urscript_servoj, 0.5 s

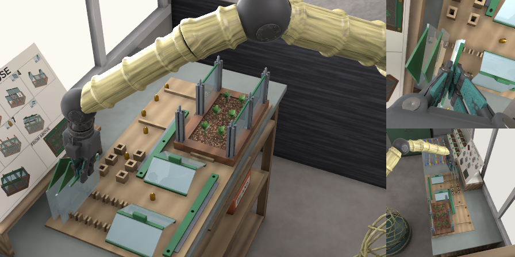R joints 119 -13 -10 65 16 -50 114, 970 -135 164, 9 -4 -100, -89 45 -10, 3. Torso joints 635. Camera 701 896 1188, -2 -76 -65, -100 3 -1
servoj([2.0721, -0.2264, -0.1715, 1.1263, 0.2749, -0.8811, 1.9952])
rq_move(248)
set_torso([0.635])

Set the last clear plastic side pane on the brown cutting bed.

servoj([2.2622, -0.1525, -0.1590, 1.3607, 0.2551, -0.8592, 1.8960])
rq_move(255)
